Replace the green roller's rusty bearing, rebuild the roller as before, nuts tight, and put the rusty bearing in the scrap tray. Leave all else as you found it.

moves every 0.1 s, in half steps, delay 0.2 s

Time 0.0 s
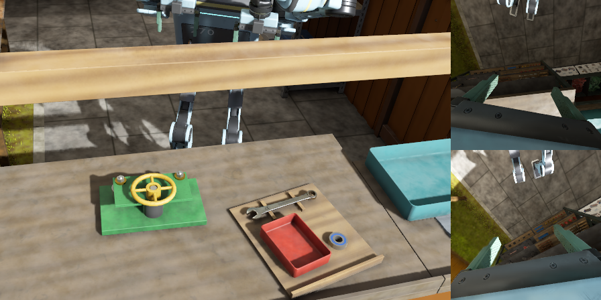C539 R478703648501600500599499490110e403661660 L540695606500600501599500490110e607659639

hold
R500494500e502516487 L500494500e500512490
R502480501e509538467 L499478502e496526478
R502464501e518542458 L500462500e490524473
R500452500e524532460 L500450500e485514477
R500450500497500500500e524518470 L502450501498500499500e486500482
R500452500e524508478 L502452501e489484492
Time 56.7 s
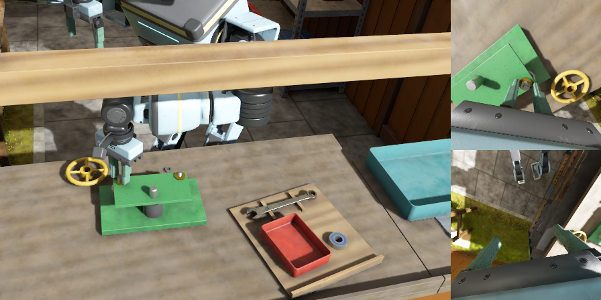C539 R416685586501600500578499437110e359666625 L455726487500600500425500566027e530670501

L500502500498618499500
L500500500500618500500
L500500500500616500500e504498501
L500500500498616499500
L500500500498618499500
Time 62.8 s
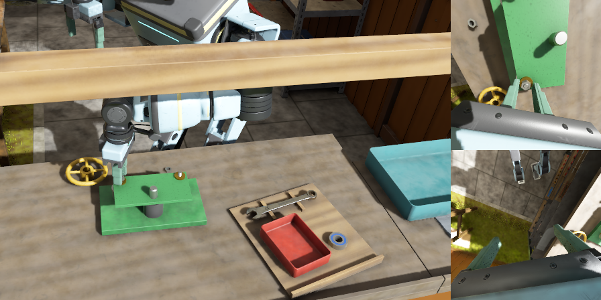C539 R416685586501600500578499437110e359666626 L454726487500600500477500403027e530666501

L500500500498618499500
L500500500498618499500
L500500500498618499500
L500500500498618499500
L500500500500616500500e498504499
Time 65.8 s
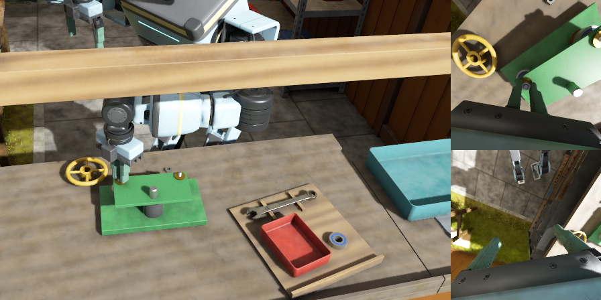C539 R416685586501600500578499437110e359666626 L455726487500600500582500443016e531673501

L499500502502396501500
L499500502502384501500
L499500502502384501500
L499500502502384501500e500496500
L499500502502382501500
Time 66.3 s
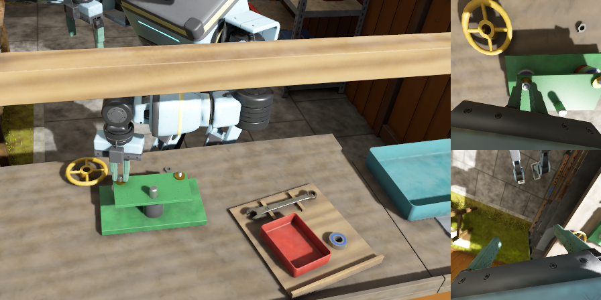C539 R416685586501600500578499437110e359666626 L455726487500600500600500507016e530672501

L499500502502382501500
L499500502500384503500e502490501
L497500500500384503500
L497500500502384501500
L497500500502382501500
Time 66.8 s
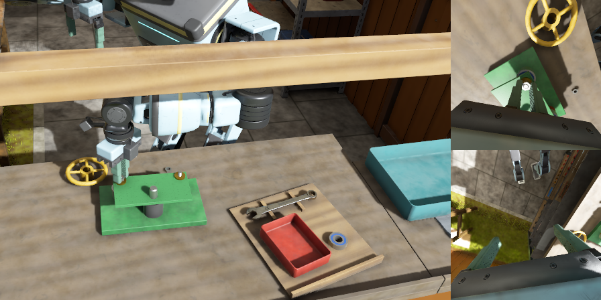C539 R416685586501600500578499437110e359666626 L455726487500600500541500591016e530670501

L497500500500382503500
L497500500500384503500e502490501
L498500499502384501500
L498500499502382501500
L498500499502382501500
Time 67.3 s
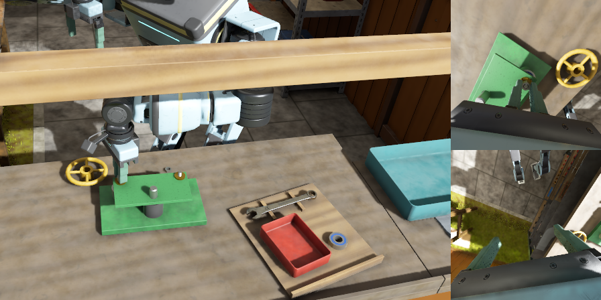C539 R416685586501600500578499437110e359666626 L455725487500600500438500579016e530669501

L498500499500382503500
L498500499499384502500e502490501
L498500499502384501500
L498500499502384501500
L498500499502382501500
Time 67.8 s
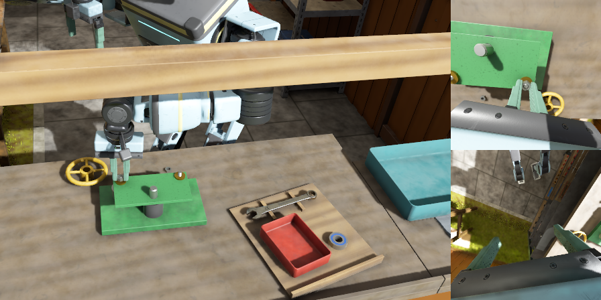C539 R416685586501600500578499437110e359666626 L455725487500600500402500481016e530668501

L498500499500382500500e499490502
L500500500500382500500
L500500500502408501500
L500500500502454501500
hold
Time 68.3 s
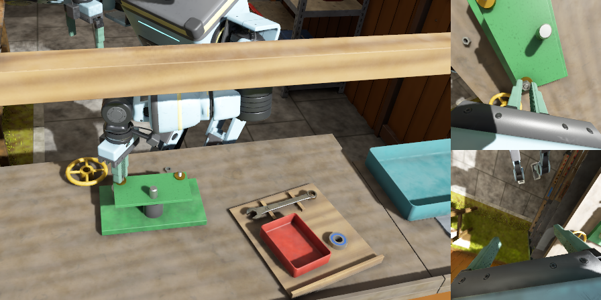C539 R416685586501600500578499437110e359666626 L455725487500600500471500404016e530666501

hold
L500500500500500500511
hold
hold
hold
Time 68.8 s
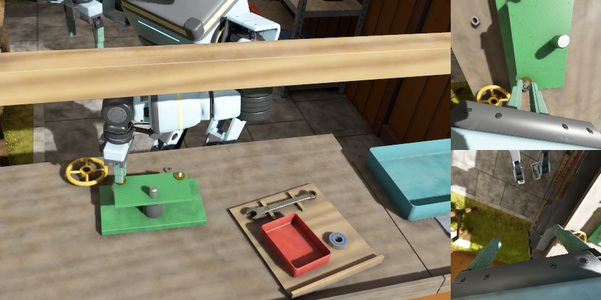C539 R416685586501600500578499437110e359666626 L455725487500600500491500400020e530666501

L500500500500508500500
L500500500500550500500
L500500500498592499500
L500500500498612499500e500500500
L500500500500616500500
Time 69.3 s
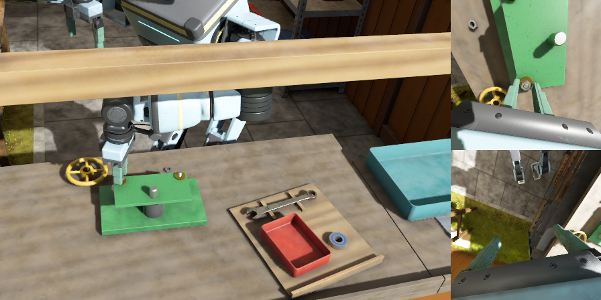C539 R416685586501600500578499437110e359666626 L455725487500600500476500403027e530666501

L500500500500618500500
L500502500498618499500
L500500500497618500500
L500500500498616499500e498504499
L500500500498618499500
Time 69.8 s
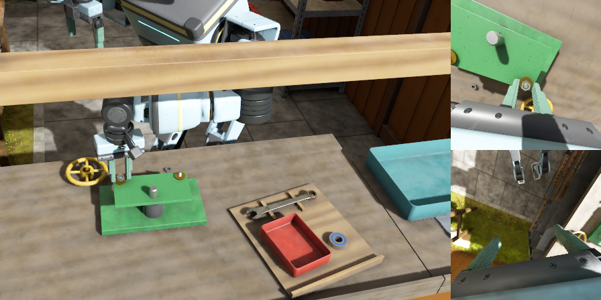C539 R416685586501600500578499437110e359666626 L455725487500600500403500475027e530668501

L500500500500620500500
L500498500500616500500e500500500
L500500500498618499500
L500500500498618499500
L500502500498618499500
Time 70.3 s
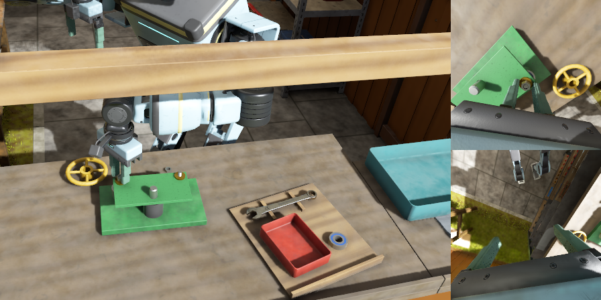C539 R416685586501600500578499437110e359666625 L455725487500600500433500574027e531669501

L500500500500618500500
L500500500500618500500e500498500
L500500500498618499500
L500500500498616499500
L500500500498616499500
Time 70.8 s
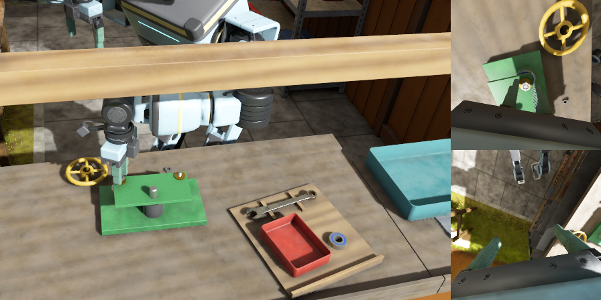C539 R416685586501600500578499437110e359666626 L455726487500600500535500594027e531670501

L500500500498618499500
L500500500500618500500e500500500
L500500500500618500500
L500500500498618499500
L500502500498610499500
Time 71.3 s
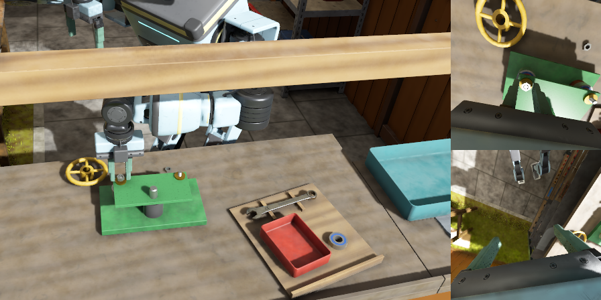C539 R416685586501600500578499437110e359666626 L455725487500600500599500513027e531672501

L500500500498570499500
L500500500500524500500
L500500500
hold
L500500500500500500473
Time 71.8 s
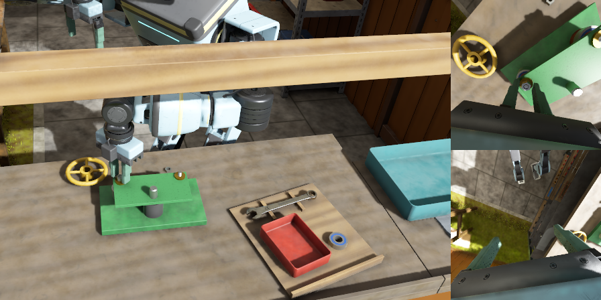C539 R416685586501600500578499437110e359666626 L455725487500600500581500442027e531673501

hold
hold
hold
L500500500500492500500
L500500500500452500500
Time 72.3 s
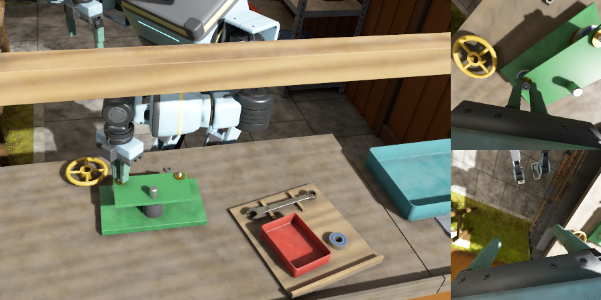C539 R416685586501600500578499437110e359666626 L455725487500600500581500442016e531673501

L500500500500408500500e497490500
L500500500502388501500
L499500502502384501500
L499500502502382501500
L499500502502382501500e502492501
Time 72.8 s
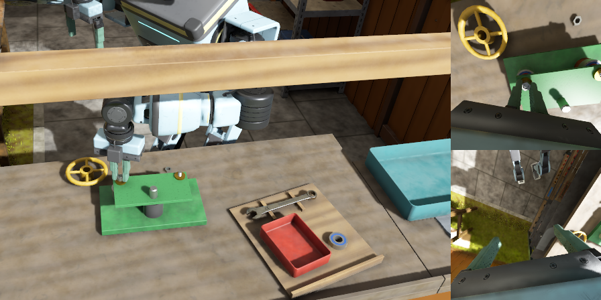C539 R416685586501600500578499437110e359666626 L455725487500600500600500494016e531671501

L499500502502382501500
L499500502502382501500
L499500502500382503500
L499500502500384503500
L500500500502384501500e502492501
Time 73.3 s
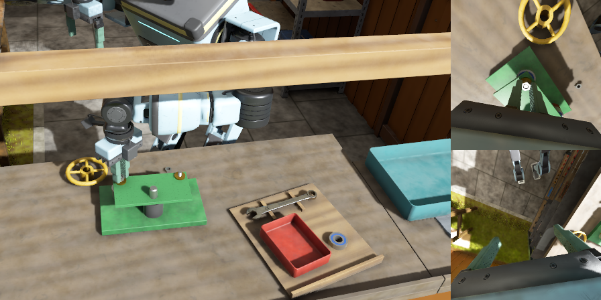C539 R416685586501600500578499437110e359666626 L455725487501600500551500586016e530670501

L500500500502382501500
L497500500502382501500
L497500500502382501500
L498500499502384501500e502492501
L500500500502384501500
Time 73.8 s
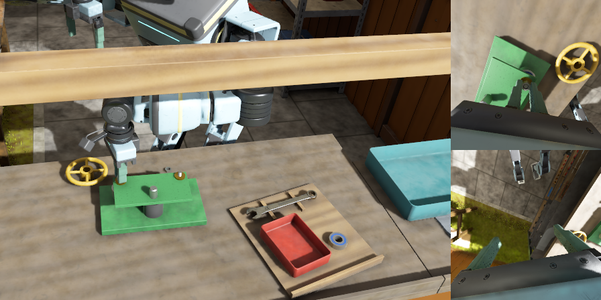C539 R416685586501600500578499437110e359666626 L455725487500600500447500585016e530669501

L500500500500382500500
L498500499500382500500
L498500499500382503500e502490501
L498500499500384503500
L500500500502384501500
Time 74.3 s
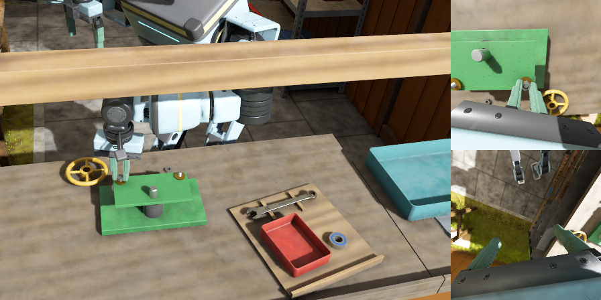C539 R416685586501600500578499437110e359666626 L455725487501600500400500492016e530668501

L500500500502382501500
L500500500502382501500
L500500500502390501500e497490500
L500500500500430500500
hold
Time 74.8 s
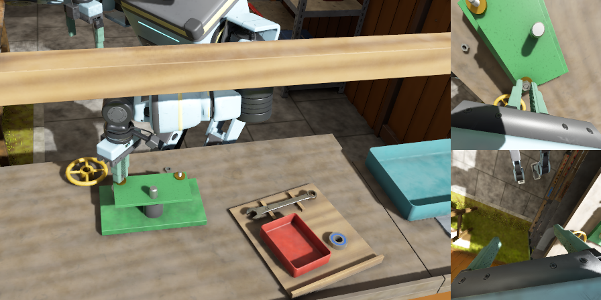C539 R416685586501600500578499437110e359666626 L455725487500600500461500408016e530667501

hold
hold
L500500500500500500511
hold
hold
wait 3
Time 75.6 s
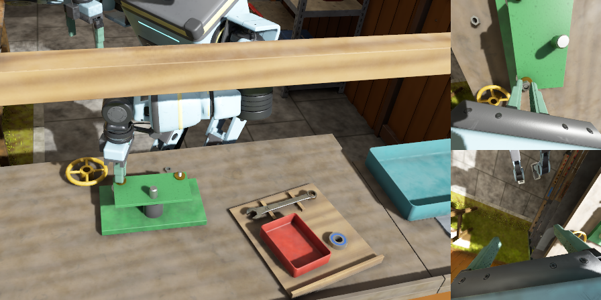C539 R416685586501600500578499437110e359666626 L455725487500600500491500400016e530665501

L500500500500526500500
L500500500500572500500
L500500500500606500500
L500500500498616499500
L500500500498618499500e500500500
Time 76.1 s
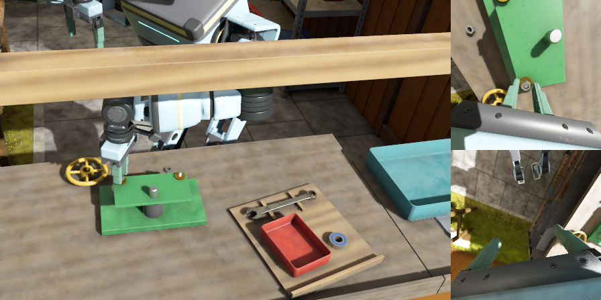C539 R416685586501600500578499437110e359666626 L455725487500600500467500406027e530666501

L500500500498618499500
L498500499498616499500
L500500500498618499500
L500500500500618500500
L500500500500616500500
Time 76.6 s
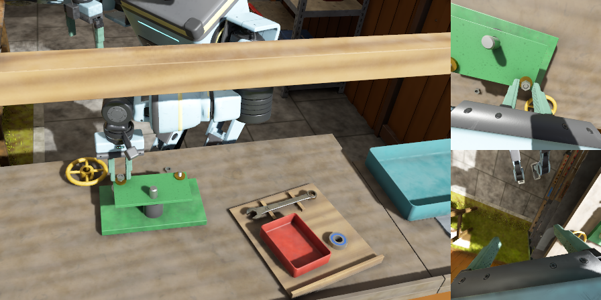C539 R416685586501600500578499437110e359666626 L455725487500600500401500485027e530668501

L500500500498618499500e500500500
L500500500498618499500
L500500500498618499500
L500500500500618500500
L500502500500616500500e500500500
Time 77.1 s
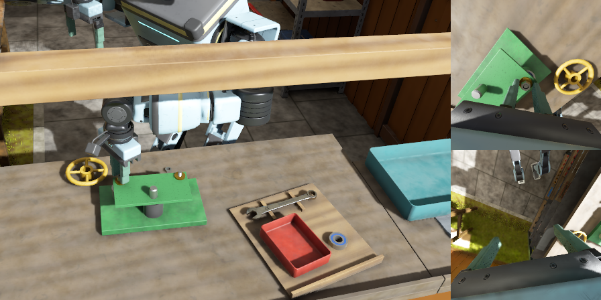C539 R416685586501600500578499437110e359666626 L455725487500600500441500581027e530669501

L500500500498618499500
L500498500498616499500
L500500500498616499500
L500500500500616500500
L500502500500618500500
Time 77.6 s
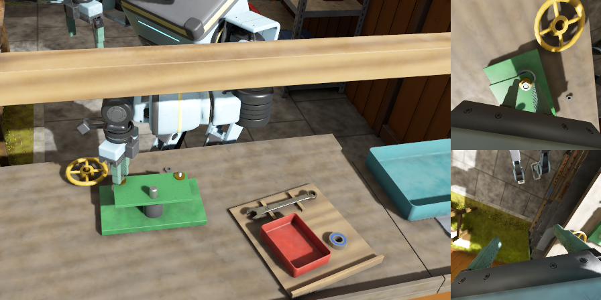C539 R416685586501600500578499437110e359666626 L455725487500600500545500589027e530670501

L500500500498618499500e500498500
L500500500498618499500
L500500500498618499500
L500502500500616500500
L500500500500590500500
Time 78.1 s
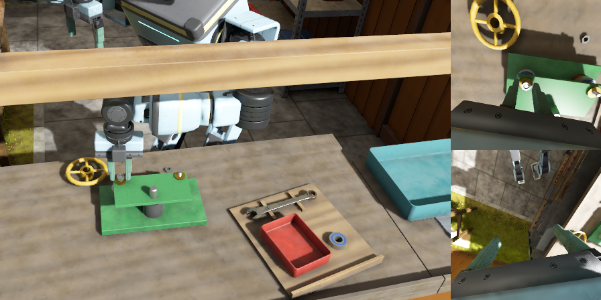C539 R416685586501600500578499437110e359666626 L455725487500600500600500502027e530671501

L500498500500546500500
L500500500
hold
hold
L500500500498500499473
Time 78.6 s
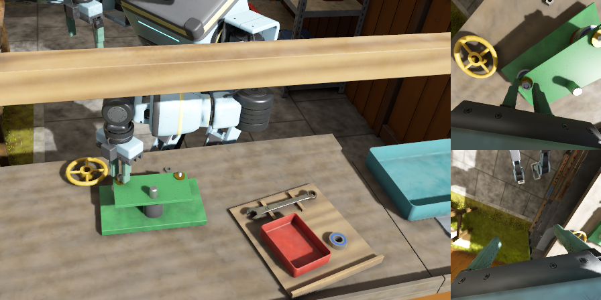C539 R416685586501600500578499437110e359666626 L455725487499600500581500442027e531673501

hold
hold
hold
L500500500502472501500
L500500500502426501500e502490501
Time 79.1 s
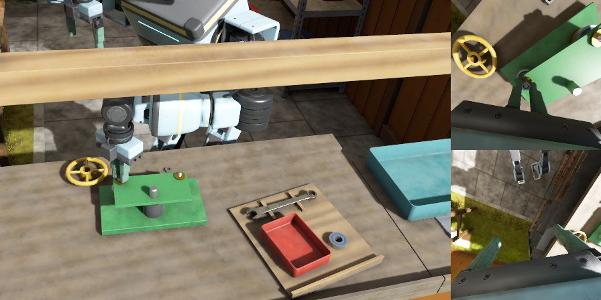C539 R416685586501600500578499437110e359666626 L455725487500600499581500442016e530673501

L499500502502396501500
L499500502502384501500
L499500502502382501500
L499500502502382501500
L499500502502384501500e500494500
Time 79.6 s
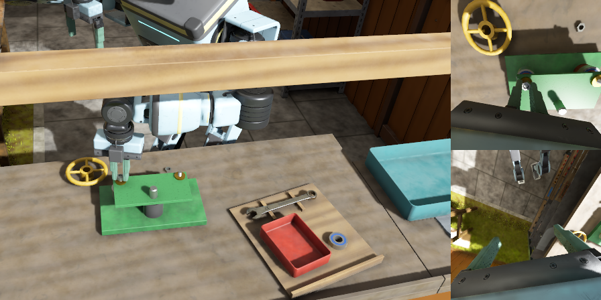C539 R416685586501600500578499437110e359666626 L455725487500600500600500506016e530671501

L499500502500384503500
L499500502500382503500
L497500500502382501500e502494501
L497500500502382501500
L497500500500382503500
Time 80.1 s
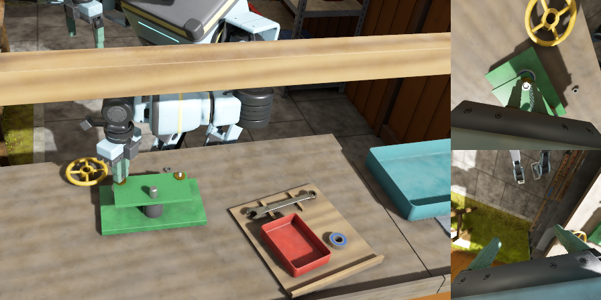C539 R416685586501600500578499437110e359666625 L455725487500600500541500591016e530671501

L497500500500384503500
L497500500502384501500e497494500
L498500499502384501500
L498500499500382503500
L498500499500382503500e502490501
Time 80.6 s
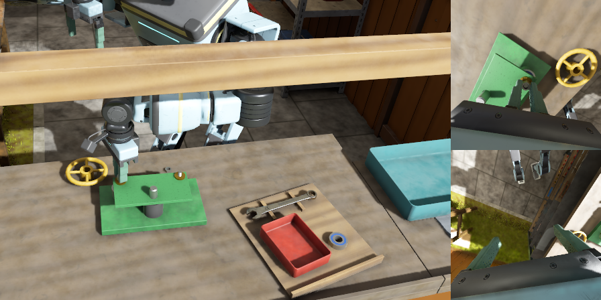C539 R416685586501600500578499437110e359666625 L455725487500600500438500579016e530669501

L498500499502382501500
L498500499500384500500
L500500500500384500500
L500498500502382501500
L500498500502382501500e497492500
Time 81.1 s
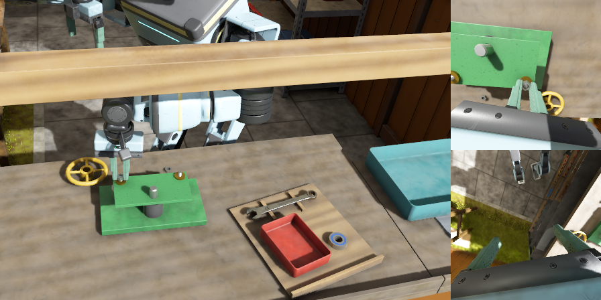C539 R416685586501600500578499437110e359666626 L455725487500600500402500482016e530668501

L500496500500410500500
L500494500500454500500
L500492500
L500490500
L500492500
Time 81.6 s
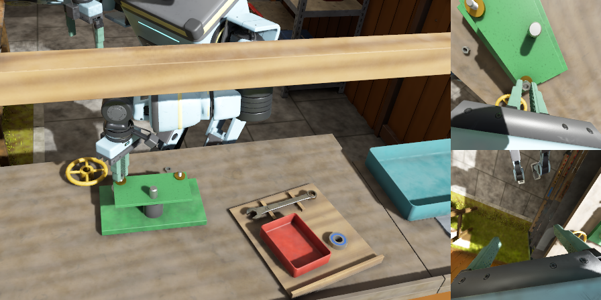C539 R416685586501600500578499437110e359666626 L455724487500600500449500414016e530666501

hold
hold
hold
L494478498500516500500
L485462497500534500500
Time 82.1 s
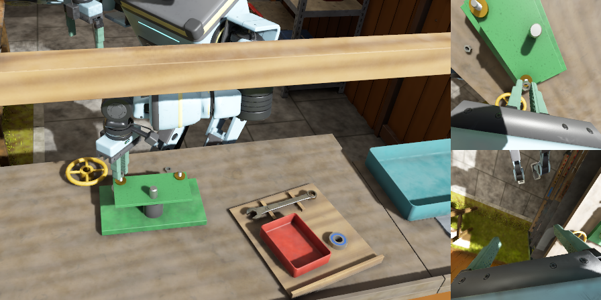C539 R416685586501600500578499437110e359666625 L455723487500600500449500414016e530666501

L475472494498560499500
L467498491498584499500
L461516489500598500500e460508501
L459526488500602500500e459510502
L458530490498602499500
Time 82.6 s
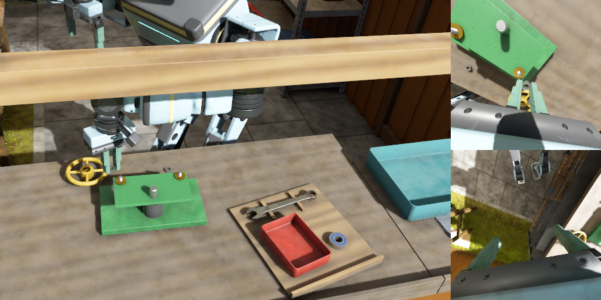C539 R416685586501600500578499437110e359666625 L449718485500600500413500450016e525665502

L458532490497602500500
L459532488499602502500
L459530488500602500500
L459532488498602499500
L460536491497602500500
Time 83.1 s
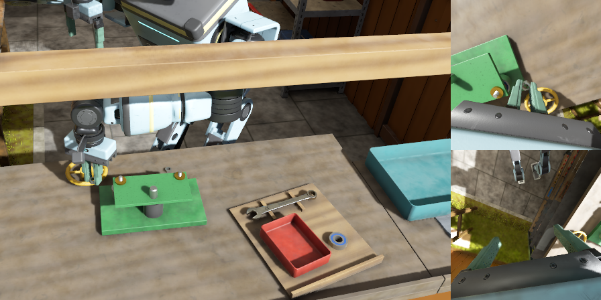C539 R416685586501600500578499437110e359666625 L438726482500600500409500541016e513669503

L461548489499598502500
L465558490500590500500
L475562494500564500500
L485554497497536500500
L494532498499514502500
